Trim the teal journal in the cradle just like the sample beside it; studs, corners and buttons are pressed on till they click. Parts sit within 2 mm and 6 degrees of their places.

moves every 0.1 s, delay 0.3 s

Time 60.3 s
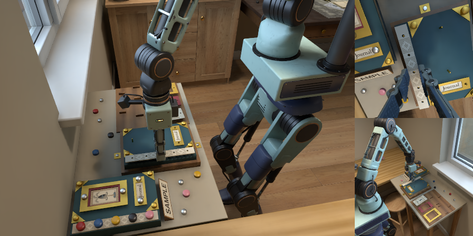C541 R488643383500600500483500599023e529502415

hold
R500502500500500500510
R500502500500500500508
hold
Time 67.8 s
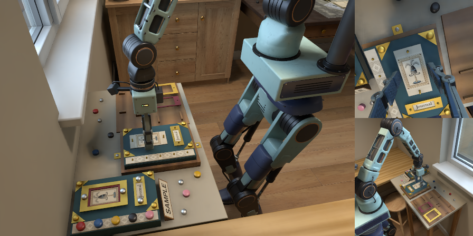C541 R477645401499600500484500599065e523503424

R505478520
R508480533
R510490544500499499500
R511498550
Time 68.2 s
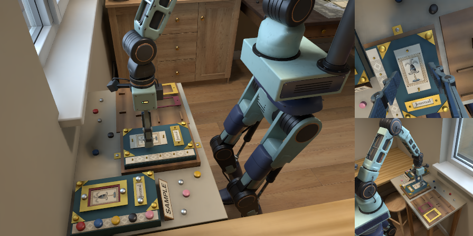C541 R478641402499600500484500599065e525500426

R512500551
R513499551501499500500
R512500551
R511500551
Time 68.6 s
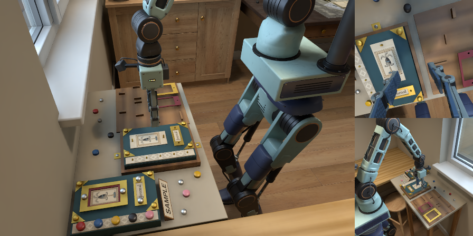C541 R482636420499600499483501599065e529493437

R512501550
R511507545
R509518536
R505523524
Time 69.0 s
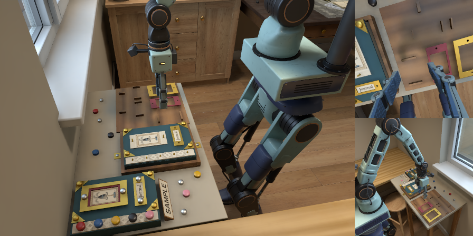C541 R488636442499600500482500598066e531490448

R502519511
R500512503
R500505500
R500501499500499500500
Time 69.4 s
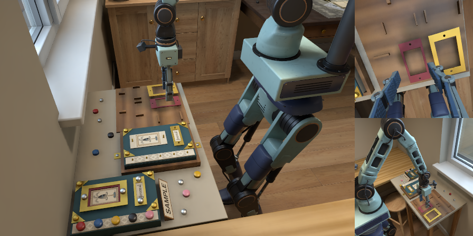C541 R492642458500600500482500598065e528492457

hold
R500500500
R500501500
R500504500
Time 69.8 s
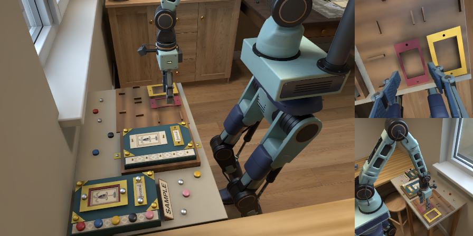C541 R492645459499600500482500598066e525494458

R500508500
R500512500
R500512500
R500509500500499501500
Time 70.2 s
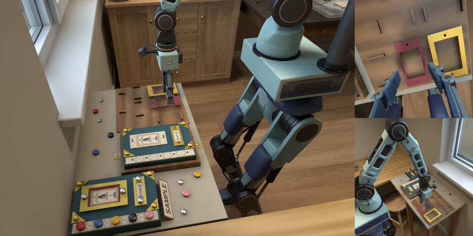C541 R492647458500600500481500598065e524494458

R500505500
hold
R500501500
R500500500500500500489
